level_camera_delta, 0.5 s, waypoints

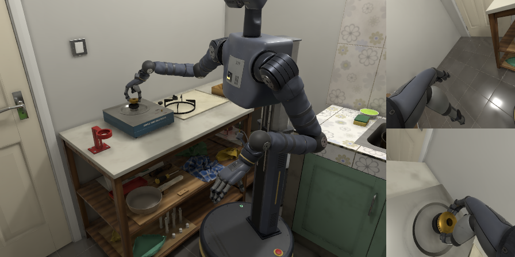R -358 584 1591, -2 100 1, -94 -2 33, 52, tips 16 10 124, 24 77 125, 6 77 126, -10 43 56, -22 42 51. L 111 662 824, 0 100 0, 93 0 36, 96, tips 15 12 123, 21 -106 124, 4 -106 125, -13 -107 122, -28 -104 102. Base. Camera 729, -1 44 90, 100 2 0

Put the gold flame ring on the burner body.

R497506498500499500486t501516499i499491498m501493498r500499500l500500500 L500500500 B500500500
